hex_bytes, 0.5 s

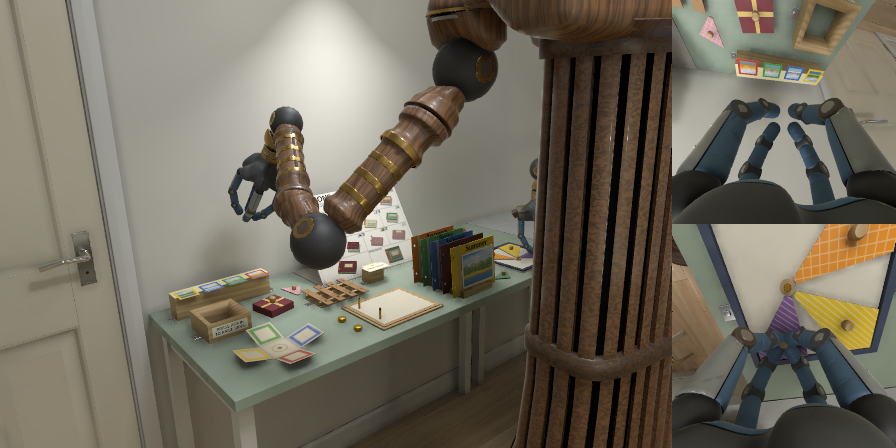R 668 617 1773, -2 100 -1, 32 1 95, 8, tips 0 -14 178, 14 0 178, 0 14 178, -14 0 178. L -256 346 1415, -46 85 27, 0 31 -95, 24, tips 0 22 179, 22 0 179, 0 -22 179, -21 0 179. Camera 646, -1 27 96, 100 5 0

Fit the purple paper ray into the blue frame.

7EC7F98157D17DA804FFF800800800800800800800800800800800800800800800800800800E03800800800800800800800800800800800800
